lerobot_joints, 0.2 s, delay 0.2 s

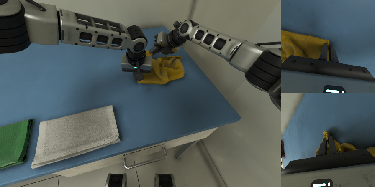R joints 74 18 -78 47 101 -45 -169, 676 -60 850, 42 58 -70, 22 -81 -54, 8. L joints 95 9 -116 76 90 -62 65, 523 13 817, 21 -2 -98, 8 100 0, 7. Torso joints 357. Base. Head 0 52. Camera 115 0 1223, 62 0 -79, 0 -100 0
{"right_j1.pos": 73.5, "right_j2.pos": 18.5, "right_j3.pos": -78.5, "right_j4.pos": 47.3, "right_j5.pos": 100.6, "right_j6.pos": -44.6, "right_j7.pos": -169.2, "right_grip.pos": 7, "left_j1.pos": 95.1, "left_j2.pos": 8.6, "left_j3.pos": -115.6, "left_j4.pos": 76.3, "left_j5.pos": 89.8, "left_j6.pos": -61.6, "left_j7.pos": 64.7, "left_grip.pos": 7, "t1.pos": 356.5, "forward.pos": 0.0, "left.pos": 0.0, "turn_left.pos": 0.0, "pan.pos": 0.1, "tilt.pos": 51.9}

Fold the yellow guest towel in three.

{"right_j1.pos": 73.4, "right_j2.pos": 18.3, "right_j3.pos": -78.3, "right_j4.pos": 47.0, "right_j5.pos": 100.7, "right_j6.pos": -44.7, "right_j7.pos": -169.5, "right_grip.pos": 8, "left_j1.pos": 94.9, "left_j2.pos": 8.1, "left_j3.pos": -115.7, "left_j4.pos": 76.0, "left_j5.pos": 89.7, "left_j6.pos": -61.7, "left_j7.pos": 65.0, "left_grip.pos": 8, "t1.pos": 356.4, "forward.pos": -0.1, "left.pos": 0.0, "turn_left.pos": 0.0, "pan.pos": 0.1, "tilt.pos": 51.9}
